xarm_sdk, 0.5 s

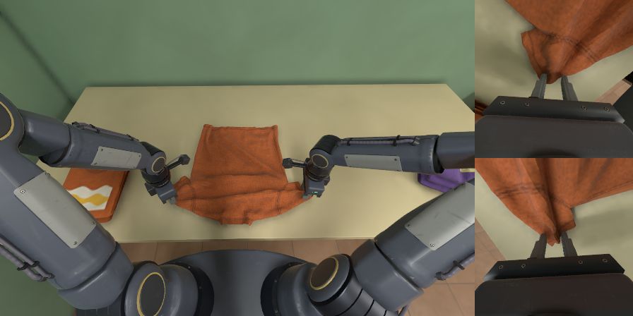R 371 -232 28, 0 -1 -100, 99 -14 0, 30. L 352 224 27, 0 0 -100, -85 -53 0, 29. Base. Head 0 54. Camera 46 -1 680, 58 0 -81, 0 -100 0
right.set_servo_cartesian([371.3, -231.7, 27.9, 179.8, 0.4, 82.2])
right.set_gripper_position(231)
left.set_servo_cartesian([352.1, 224.2, 27.5, -179.9, 0.0, -58.0])
left.set_gripper_position(227)
base.move(0.0, 0.0, 0.0)
head.move(-0.1, 54.4)

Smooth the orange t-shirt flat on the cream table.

right.set_servo_cartesian([372.5, -231.6, 72.8, 179.7, 0.4, 80.9])
left.set_servo_cartesian([356.5, 224.9, 72.1, -179.9, 0.0, -63.9])
left.set_gripper_position(228)
head.move(-0.1, 54.3)
